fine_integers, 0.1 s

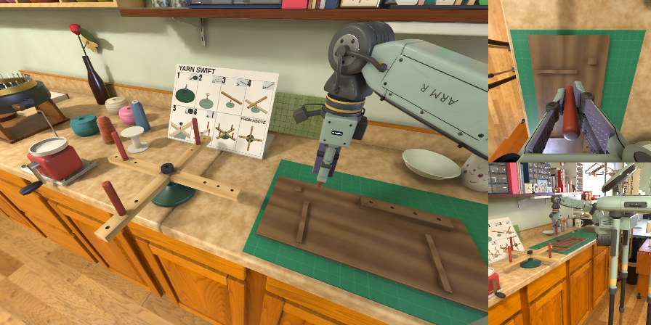R 633 1 149, 0 -1 -100, 100 1 0, 13. Base. Camera 237 33 445, 74 30 -61, 38 -93 0
63314,72,14911,22076,22278,-67,1338,0,0,0

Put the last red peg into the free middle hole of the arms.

61727,6337,14911,22119,22330,-6,804,3,-3,-1
